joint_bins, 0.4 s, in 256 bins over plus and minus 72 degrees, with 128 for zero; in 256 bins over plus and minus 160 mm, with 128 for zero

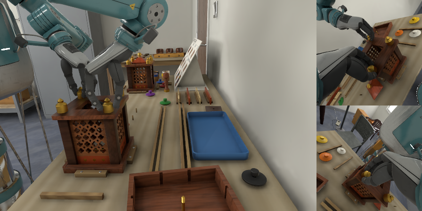R joints 75 -4 -90 40 100 -108 -143, 430 -52 1001, -1 0 -100, -99 -15 1, 20, tips 15 29 125, 24 64 126, 6 64 126. L joints 35 33 -72 134 11 -90 59, 316 60 998, -1 1 -100, -93 37 1, 21, tips 15 -28 124, 24 -65 125, 6 -64 125. Torso joints 450. Base. Camera 590 -494 1153, -9 94 -34, 100 8 -5

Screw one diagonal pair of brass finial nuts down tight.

122 148 141 150 137 149 179 6 129 140 124 127 123 127 128 123 125 143 144 125 121 168 171 77 38 129 124 127 128 130 127 128 130 127 128 128 128 128
